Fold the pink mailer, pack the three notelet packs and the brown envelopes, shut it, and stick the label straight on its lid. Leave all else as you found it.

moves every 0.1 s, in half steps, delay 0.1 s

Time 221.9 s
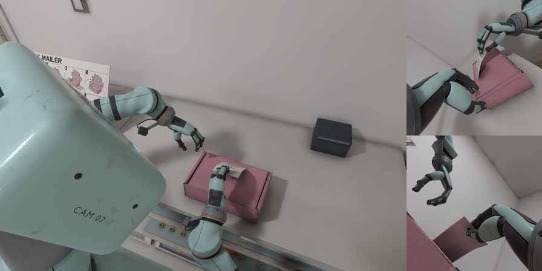C542 R511644369538528588501405530000t513536604i517544605m505543605e535666261 L486645396517598496404518520028t513481605i518440606m504440605e390606376

R497528491476500512500e487504488
R500518494478500510500
R499508496486500506500
R499500498
hold
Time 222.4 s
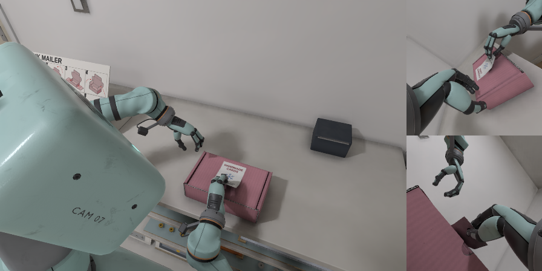C542 R510652367535548580509413548000t513536604i517544605m505543605e531667258 L486645396517598496404518520028t513481605i518440606m504440605e390607376

hold
hold
L520498489502500507500
L542500479503502511500
L565502469506504516500
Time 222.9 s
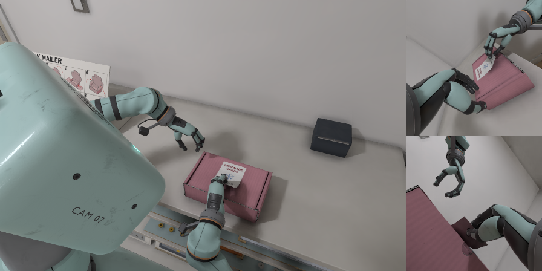C542 R510652367535549580509413549000t513536604i517544605m505543605e531667258 L488645396515599497403516521028t513481605i518440606m504440605e392606377

L583504460506504523500
L590504458505504525500
L587506459506504523500
L562518468506502514500
L532528483504500507500
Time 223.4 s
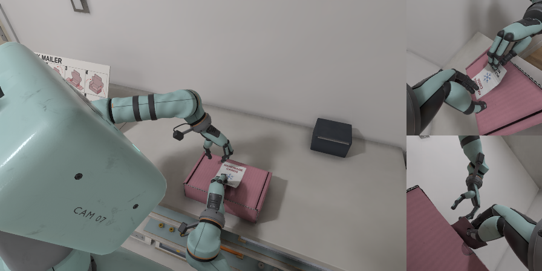C542 R510652367535549580509413549000t513536604i517544605m505543605e531667258 L509648386495600500403495525028t513481605i518440606m504440605e418601379

L511526493501500502500
L501520498
L499512498
L499506498
L499506498i500499500
